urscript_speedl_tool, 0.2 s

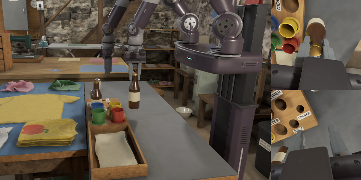R -141 289 1360, 0 100 -1, 4 1 100, 53. L 5 277 1166, 1 100 0, 99 -1 17, 27. Base. Camera 486, 1 28 96, 100 -3 0

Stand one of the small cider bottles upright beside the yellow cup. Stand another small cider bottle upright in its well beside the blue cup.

speedl(in_tool([-0.020, 0.083, 0.032, -0.02, -0.04, -0.70]), a=5) # right
rq_move(111) # right
speedl(in_tool([0.060, -0.020, 0.002, 0.00, 0.00, 0.00]), a=5) # left
rq_move(199) # left
set_base([0.000, 0.000, 0.00])
